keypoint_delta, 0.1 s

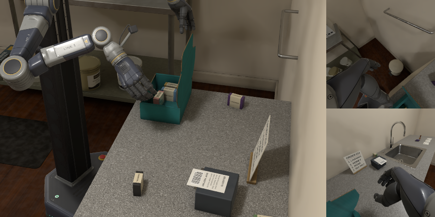R -41 815 1297, 63 77 13, 20 0 -98, 30, tips 15 24 124, 21 70 125, 4 69 125, -13 70 121, -28 72 109. L 98 792 1724, 14 92 -36, -43 -27 -86, 96, tips 15 12 123, 21 -105 124, 4 -106 125, -13 -107 122, -28 -104 102. Base. Camera 1031, 0 57 82, 100 0 0

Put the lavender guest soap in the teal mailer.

R500500500t500500500i500500500m500500500r500501500l500500500 L530503503489499506505495480t500491502i500507502m500505500r500507500l500505503 B500500500
